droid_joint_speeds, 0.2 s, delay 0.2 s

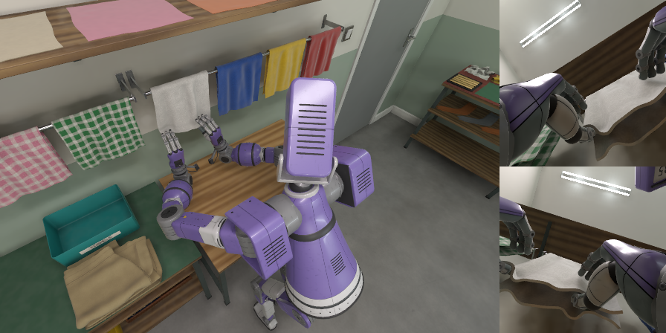R joints 85 7 -75 51 -124 -79 153, 635 57 368, 74 37 56, -61 0 80, 35, tips 15 22 124, 21 72 126, 4 72 125, -12 72 122. L joints 89 35 -89 67 -97 -98 151, 630 194 369, 79 -6 61, 60 -4 -80, 36, tips 15 -22 125, 21 -72 125, 4 -72 125, -13 -73 122. Torso joints 438. Base. Camera -171 398 1052, 52 -41 -75, -60 -80 2

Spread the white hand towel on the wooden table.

[0.00, 0.01, 0.00, 0.02, 0.00, 0.01, -0.01, 0.63, 0.000, 0.000, 0.000, 0.000, 0.000, 0.000, 0.000, 0.000, 0.000, 0.000, 0.000, 0.000, 0.00, 0.00, 0.01, 0.03, 0.01, 0.01, -0.07, 0.63, 0.000, 0.000, 0.000, 0.000, 0.000, 0.000, 0.000, 0.000, 0.000, 0.000, 0.000, 0.000, 0.000, 0.000, 0.000, 0.00]
